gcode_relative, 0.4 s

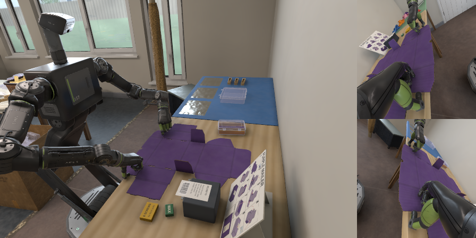R 423 -166 0, 4 10 -99, 41 91 11, 27, tips 16 18 107, 17 75 108, 6 43 74, -10 40 66, -21 39 59. L 424 182 -1, 4 -9 -100, -40 91 -10, 27, tips 15 -17 107, 16 -75 108, 6 -44 74, -10 -41 66, -21 -39 60. Base. Camera 904 -820 658, -31 83 -46, 95 31 -8

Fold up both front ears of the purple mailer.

T1 G91 G1 X0.7 Y-6.5 Z-1.9 A0.0 B0.0 C0.0 S25.5
T2 G91 G1 X0.6 Y6.1 Z-1.3 A0.0 B0.0 C0.0 S26.3
T2 M100 (thumb) 1.0 -0.9 -0.2
